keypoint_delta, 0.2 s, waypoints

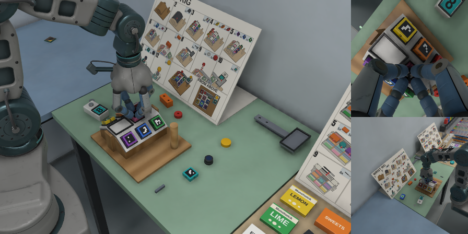R -117 650 741, 0 100 0, 74 0 68, 14, tips 0 -16 156, 16 0 156, 0 16 156, -16 0 156. Base. Camera 747, -1 67 74, 100 1 0

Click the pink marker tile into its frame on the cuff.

R500492500486500487514500513t500490502i509500502m500510502r491500502 B500500500
